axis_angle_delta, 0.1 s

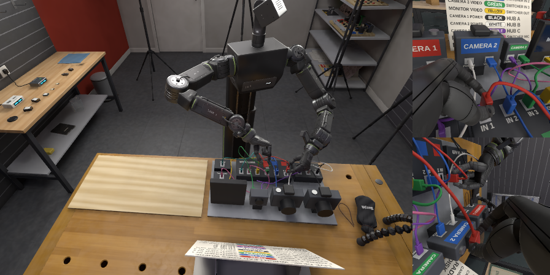R 561 -162 201, 70 -6 -71, 9 100 1, 7, tips 12 25 104, 13 52 105, 5 38 52, -8 36 47, -18 36 43. L 551 -20 95, -24 -68 -69, -94 33 -1, 8, tips 13 -25 104, 13 -53 105, 5 -38 53, -9 -36 47, -18 -35 43. Base. Camera 1111 -538 925, -72 17 -68, 26 97 -4

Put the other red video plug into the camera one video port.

right position: -0.2 -0.3 0.2; rotation: -0.65 0.75 -0.13 3.7; gripper: 0.0; thumb: 0.2 2.0 -0.7; index: 0.3 -1.9 -0.7; middle: 0.0 0.0 0.0; ring: 0.0 0.0 0.0; little: 0.0 0.0 0.0
left position: 0.0 0.0 -0.5; rotation: -0.96 0.27 0.10 1.6; gripper: 0.0; thumb: 0.1 -0.8 -0.2; index: 0.2 0.7 -0.2; middle: 0.0 0.0 0.0; ring: 0.0 0.0 0.0; little: 0.0 0.0 0.0
base: 0.0 0.0 0.0
